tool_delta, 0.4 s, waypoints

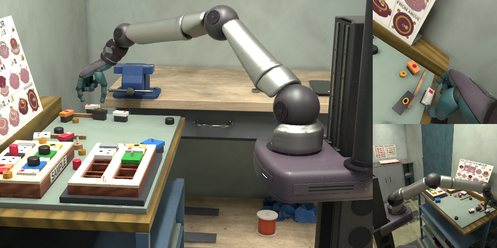R -304 480 1867, 0 100 0, -98 0 17, 33, tips 15 14 124, 15 80 125, 7 44 74, -10 41 66, -22 40 59. Base. Camera 547, 0 29 96, 100 0 0

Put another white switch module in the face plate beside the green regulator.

R502499500500500500499t500500500m500500499r500500500l501500500 B500500500
